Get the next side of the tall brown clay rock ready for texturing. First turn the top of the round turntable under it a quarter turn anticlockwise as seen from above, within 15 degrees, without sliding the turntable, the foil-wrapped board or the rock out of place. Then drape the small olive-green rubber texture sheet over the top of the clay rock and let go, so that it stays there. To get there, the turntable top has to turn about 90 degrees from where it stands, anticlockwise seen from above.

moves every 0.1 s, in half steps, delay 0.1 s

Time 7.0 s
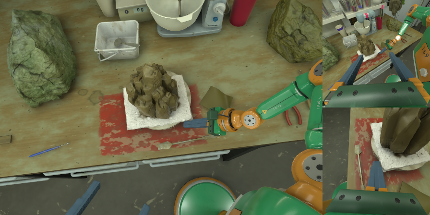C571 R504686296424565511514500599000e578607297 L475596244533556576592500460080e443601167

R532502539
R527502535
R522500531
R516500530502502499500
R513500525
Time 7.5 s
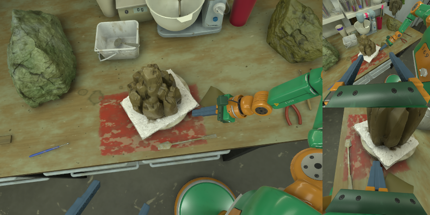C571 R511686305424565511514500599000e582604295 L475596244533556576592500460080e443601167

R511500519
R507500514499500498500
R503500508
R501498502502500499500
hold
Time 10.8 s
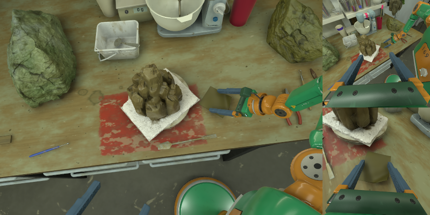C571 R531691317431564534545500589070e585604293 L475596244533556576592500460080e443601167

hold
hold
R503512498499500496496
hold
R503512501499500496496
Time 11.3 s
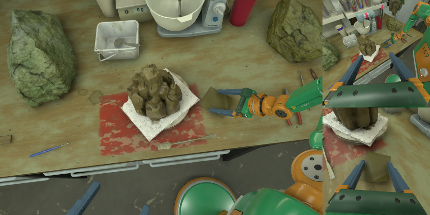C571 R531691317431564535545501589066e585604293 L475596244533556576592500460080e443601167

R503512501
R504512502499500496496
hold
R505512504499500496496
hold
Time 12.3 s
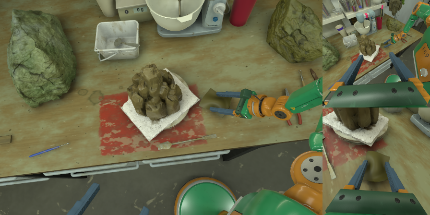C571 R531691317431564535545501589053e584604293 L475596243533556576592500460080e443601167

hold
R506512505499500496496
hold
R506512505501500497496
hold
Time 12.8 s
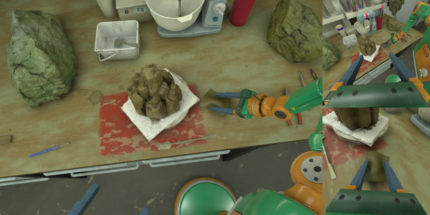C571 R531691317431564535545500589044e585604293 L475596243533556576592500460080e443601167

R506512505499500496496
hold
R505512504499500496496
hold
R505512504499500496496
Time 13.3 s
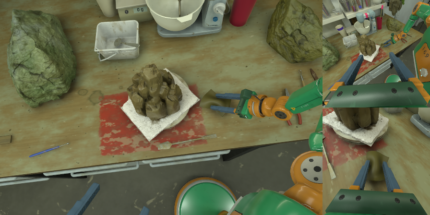C571 R531691317431563535545500589039e584604293 L475596243533556576592500460080e443601168

hold
R505512507498500497496
hold
R506512505499500496496
hold
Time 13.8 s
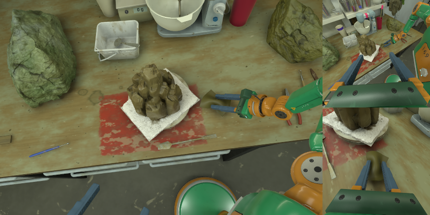C571 R531691317431564535545500589030e584604293 L475596243533556576592500460080e443601168

R505512504499500496496
hold
R505512504498500497496
hold
R505512504498500497496
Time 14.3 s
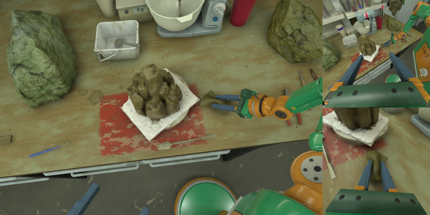C571 R531691317431564535545500589025e585604293 L475596243533556576592500460080e443601167

hold
R504512502499500496496
hold
R504512502498500497496
hold
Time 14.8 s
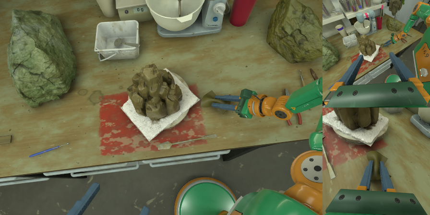C571 R531691317431564535545500589018e585604293 L475596243533556576592500460080e443601167

R504512502498500497496
hold
R504512502498500497496
hold
R504512502498500497497
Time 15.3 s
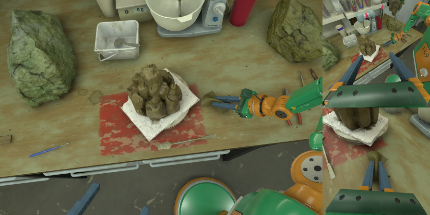C571 R531691317431563535545500589012e585604293 L475596243533556576592500460080e443601167

hold
R504512502498500497497
hold
R503512501498500497497
hold
R501508502
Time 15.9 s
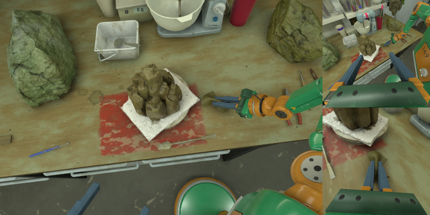C571 R531691317431563535545500589009e584604293 L475596243533556576592500460080e443601167

R499486503
R493456505
R485426506499498498500
R477406506499494498500
R472394505502492499500
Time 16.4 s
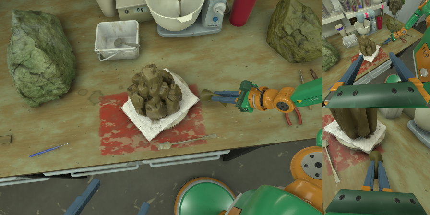C571 R528677319432566532544501590009e593595287 L475596245533556575591500460080e443601168

R467392505503492501500
R465394505501492502500
R463394506498492501500e511474478
R461394507499492503500e505480487
R458396507501492502500e501490494
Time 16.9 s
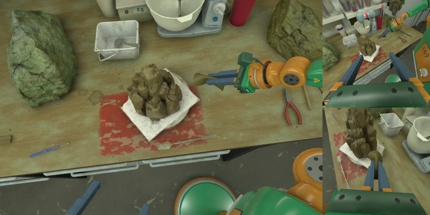C571 R520648321430566527537500593009e599586279 L475596244533556576592500460080e443601167

R452396508501492502500e494504509
R446402510499492503500
R435412515499490503500
R425426518501490502500
R411450522501492502500
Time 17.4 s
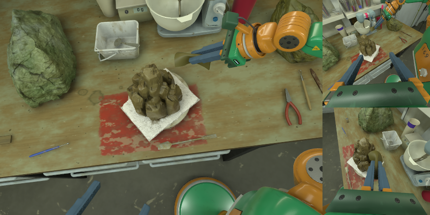C571 R504624325429567521529500596009e591590289 L475596244533556576592500460080e443601168

R405474524499494503500
R417486521501494504497
R441490514502496503500
R472494505
R494496499
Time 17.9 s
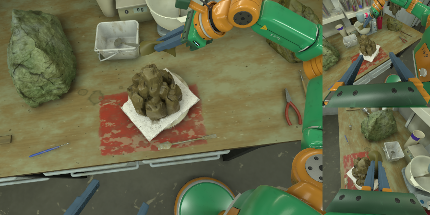C571 R486621331428567517524501597008e573600300 L474596245533556576592500460080e443601167

hold
hold
hold
R499500498500498500500
hold
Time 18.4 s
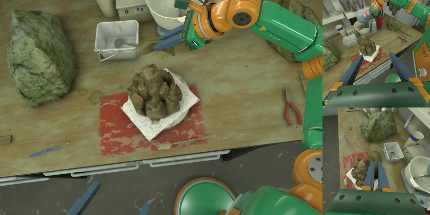C571 R486620331427566518524500597008e572600300 L475596244533556576592500460080e443601167

hold
hold
hold
hold
hold
R502500496
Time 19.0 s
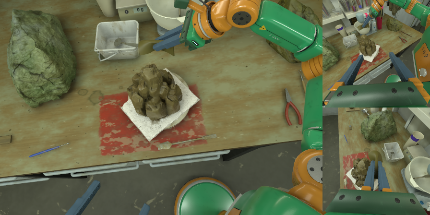C571 R486620331427566518524500597008e572600300 L475596244533556576592500460080e443601167

hold
hold
hold
R486498473
R472498452
R468500447
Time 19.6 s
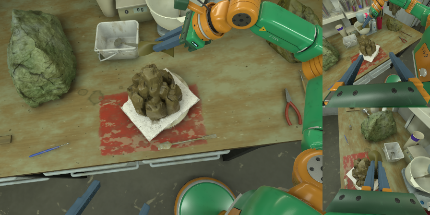C571 R484620327427566518524500597008e571600301 L475596244533556575592500460080e443601168

R470506450
R481516465
R491522480
R499522491
R504520495
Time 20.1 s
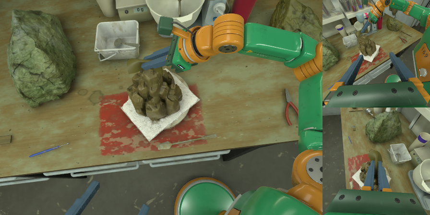C571 R478623318427566518524500597008e569602301 L475596244533556576592500460080e443601167

hold
hold
R501500497
hold
R501500497500500500513
R501502497e498494501
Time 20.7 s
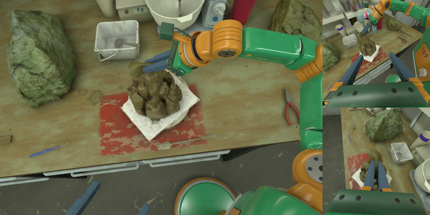C571 R478626318427566518524500597009e570602301 L475596244533556576592500460080e443601167

R501504497500500500512
R503506498
R503508498500500500511
R501508497
R501508497502500499516
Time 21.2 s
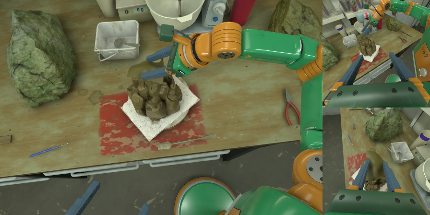C571 R478628318427566518524500597043e570602301 L475596244533556576592500460080e443601167

R501508497
R502506499500500500521
hold
R503494498
R507476495
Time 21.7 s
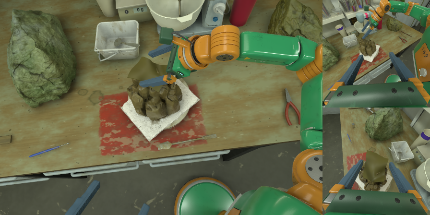C571 R478629318428567518524500597080e571602301 L475596244533556576592500460080e443601167

R513458494
R531450488
R549448483
R567458481
R576468479
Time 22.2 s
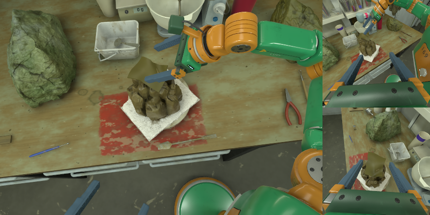C571 R486618316428567519524500597080e579596297 L475596244534556576591500460080e443601167

R565476482500498500500
R544484487
R522492492
hold
hold
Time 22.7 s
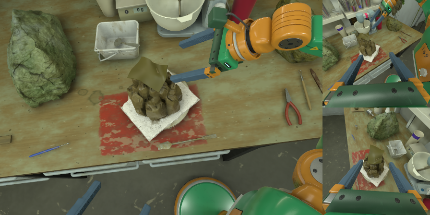C571 R499613313427566518524500597080e588592291 L475596244533556576592500460080e443601168

hold
hold
hold
hold
hold
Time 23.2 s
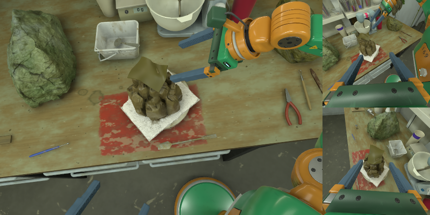C571 R499613313428567518524500597080e588592291 L475596244533556576592500460080e443601167

hold
hold
hold
hold
hold
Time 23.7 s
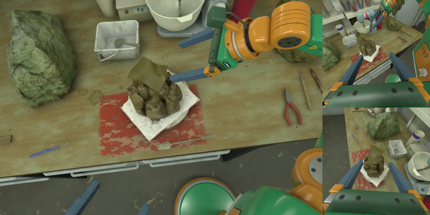C571 R499614313428567518524500597080e588592291 L475596244533556576592500460080e443601168

hold
hold
hold
hold
hold
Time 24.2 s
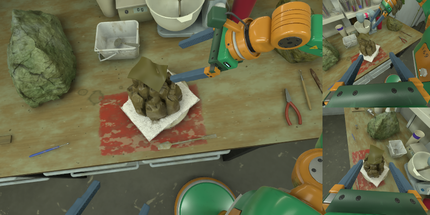C571 R499614313428567518524500597080e588592291 L475596244533556576592500460080e443601168

done
